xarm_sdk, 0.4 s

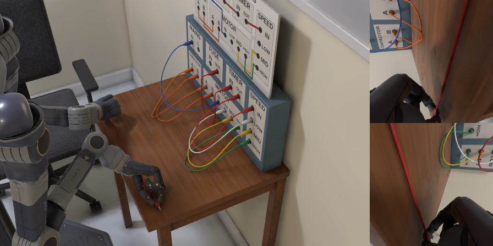R 369 -242 16, 1 -77 -64, 100 2 0, 0, tips 15 36 124, 16 59 126, 6 44 70, -10 40 62, -21 39 56. L 353 192 15, -2 77 -64, -100 -2 0, 0, tips 15 -38 123, 16 -61 125, 6 -45 63, -10 -42 56, -22 -41 52. Base. Camera 137 -1064 1120, 27 67 -69, 91 -41 -3
right.set_servo_cartesian([368.5, -241.6, 16.0, 179.9, 50.2, 91.0])
right.set_gripper_position(1)
right.move_thumb(15.0, 36.2, 123.7)
right.move_index(16.2, 58.5, 125.5)
right.move_middle(6.2, 44.1, 70.1)
right.move_ring(-9.5, 40.3, 61.7)
right.move_little(-20.6, 39.2, 55.6)
left.set_servo_cartesian([352.9, 192.2, 15.2, 179.8, 50.0, -89.1])
left.set_gripper_position(0)
left.move_thumb(15.5, -38.2, 123.2)
left.move_index(16.0, -60.7, 124.8)
left.move_middle(6.5, -44.7, 62.9)
left.move_ring(-10.3, -42.0, 56.4)
left.move_little(-21.7, -41.3, 51.5)
base.move(0.0, 0.0, 0.0)

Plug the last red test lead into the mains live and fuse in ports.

right.set_servo_cartesian([367.3, -234.4, 46.1, 180.1, 50.2, 99.1])
right.set_gripper_position(0)
right.move_thumb(16.0, 41.2, 122.7)
right.move_index(17.3, 51.5, 123.5)
right.move_middle(6.3, 44.1, 66.2)
right.move_ring(-10.5, 41.2, 58.3)
right.move_little(-20.6, 40.7, 52.4)
left.set_servo_cartesian([352.8, 185.6, 45.4, 179.8, 50.0, -97.0])
left.move_thumb(15.4, -41.0, 122.3)
left.move_index(15.9, -56.5, 123.9)
left.move_middle(6.5, -44.6, 63.8)
left.move_ring(-10.0, -43.2, 56.8)
left.move_little(-20.9, -41.0, 51.9)
base.move(0.3, 0.0, 0.0)
